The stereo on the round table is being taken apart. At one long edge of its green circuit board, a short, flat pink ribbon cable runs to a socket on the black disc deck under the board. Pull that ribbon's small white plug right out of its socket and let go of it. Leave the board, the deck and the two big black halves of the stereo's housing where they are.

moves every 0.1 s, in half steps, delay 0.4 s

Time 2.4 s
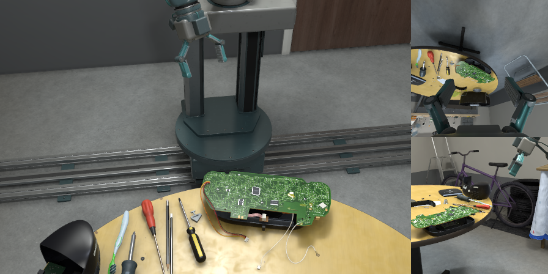C543 R499677497527589464581499559096e491634540

hold
R503500495496498502500
R508502488491494506500
R517504477484488511500
R523508467478484517500
R527510461473480521500
R531510456471478524500
R532510454469476526500
R532510454470476528500
R532512454470476528500
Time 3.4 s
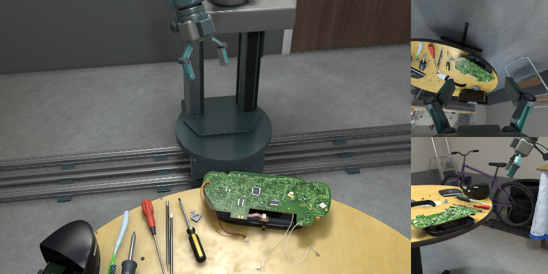C543 R501677493524588459577508563096e494635540

R530512453472476529500
R531512451473476531500
R531512451476474534500
R531512451479474534500
R528512452479474534500
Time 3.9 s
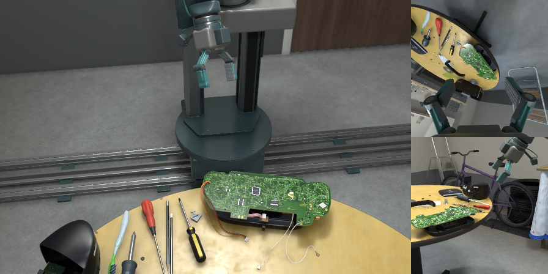C543 R507679485517582446564533570096e503640539

R528512452480474535500
R527512453482474536500
R527514453486474536500
R526514452486472536500
R526514452489472536500
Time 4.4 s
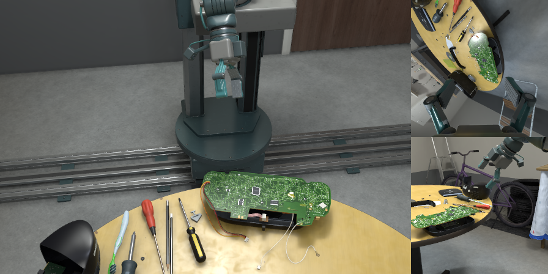C543 R514682474510574433537559571096e511646536

R525514454491472537500
R525514454492472538500
R522512455494472539500
R522514455497472538500
R519514455498472537460
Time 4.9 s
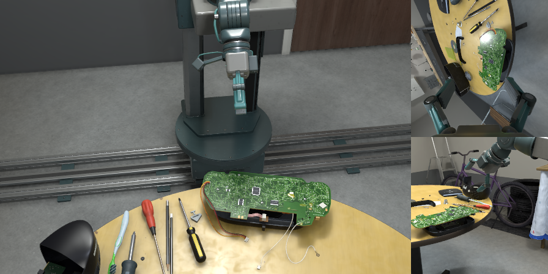C543 R520685464505568427506573568096e518651530

R520514458500472538460
R519514460502470537460
R517514459504470538460
R514514459505470537460
R516514460508470536460
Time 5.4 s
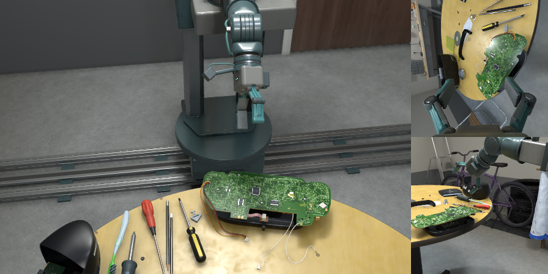C543 R524688454501566425472572563096e523654522

R515514462508470536460
R514514464511470535468
R511514464511470535500
R510514466512470534500
R508514465515470533500
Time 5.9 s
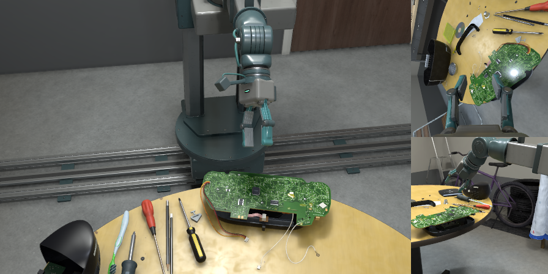C543 R528691446499568427442559556045e527655512

R507512467516470531500
R507512467517470532500
R506512468518468531500
R505514470518468531500
R504512472519470529500
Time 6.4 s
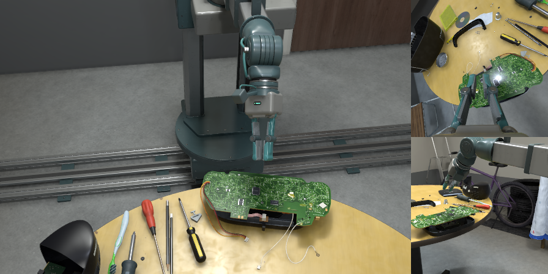C543 R530694438497573432418537544013e531655502

R503512476519474526500
R503510481516478520500
R502508485512482515500
R502504489508488510500
hold
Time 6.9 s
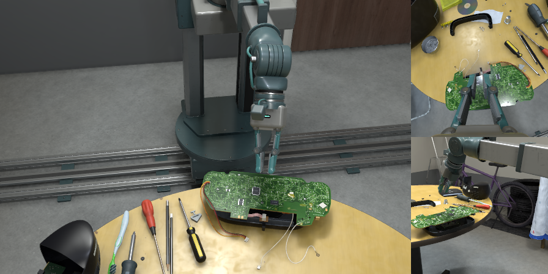C543 R531697432494581441405513527013e533654490

hold
hold
R498502499503500499500
R500510496508500498500
R499518490515500498500
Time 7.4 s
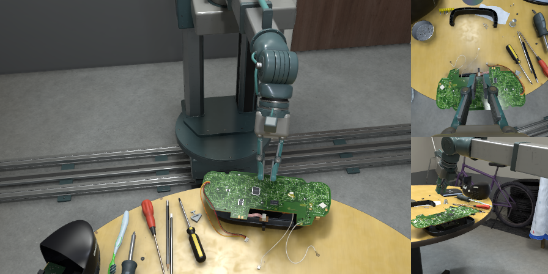C543 R532698429492584447401500516013e535653484

R501530484524500496500
R501540479532500494500
R502548478538500493500
R502554478540500492500
R503556481542500494500
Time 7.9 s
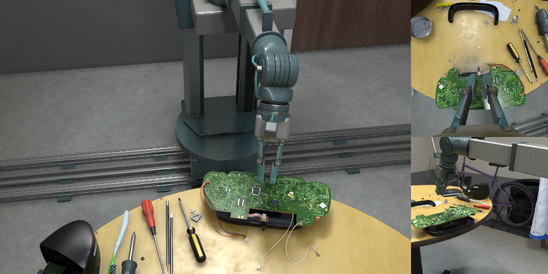C543 R532699428492587451401500516013e535653481

R501558484542500494500
R499554487539500494500
R499550490535500494500
R499540494529500495500
R499532497521500497500
